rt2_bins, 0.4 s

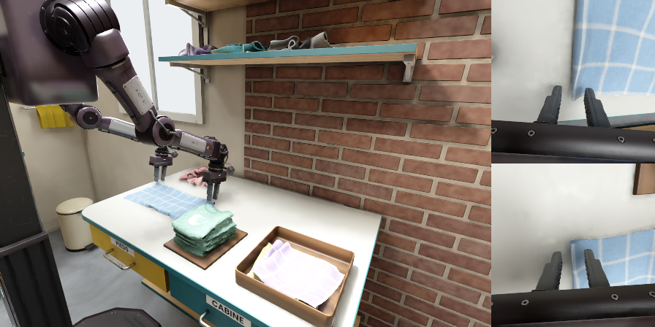R 505 -184 33, -22 0 -98, -98 -1 22, 30. L 505 178 34, -22 0 -98, -98 -1 22, 30. Base. Camera -242 -862 530, 79 53 -32, 56 -83 1

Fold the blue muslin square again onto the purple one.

0 122 132 172 128 101 128 146 123 126 172 127 102 128 146 128 128 128
